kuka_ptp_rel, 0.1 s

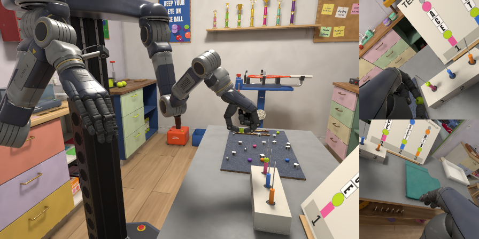R joints 83 29 -75 140 29 -104 18, 355 -240 250, 0 0 -100, 100 0 0, 96, tips 15 -12 123, 21 106 124, 4 106 125, -13 107 122, -28 104 102. L joints -13 26 -7 96 -23 -94 39, 529 129 175, 0 0 -100, -90 -43 0, 3, tips 18 -33 107, 18 -59 108, 7 -44 68, -10 -41 61, -22 -40 55. Torso joints 667. Base. Camera 826 -493 412, -64 72 -28, 75 66 -2

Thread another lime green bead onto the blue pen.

L: PTP_REL {A1 -0.86, A2 4.15, A3 -0.07, A4 -4.69, A5 -0.17, A6 0.03, A7 0.99}
L: GRIP(0.8)
